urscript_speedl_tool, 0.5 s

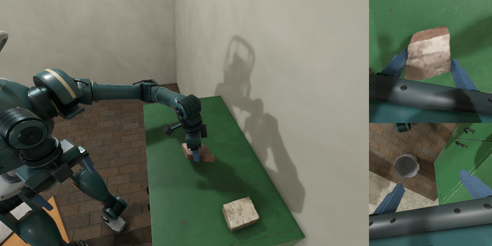R -293 444 236, 0 100 0, 55 0 83, 110. L 49 554 447, 17 98 1, 6 -3 100, 80. Camera 624, 0 68 73, 100 0 0

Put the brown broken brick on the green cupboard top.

speedl(in_tool([0.000, 0.000, 0.000, 0.00, 0.00, 0.00]), a=5) # right
rq_move(0) # right
speedl(in_tool([0.036, -0.132, 0.015, 0.03, -0.01, 0.15]), a=5) # left
rq_move(91) # left
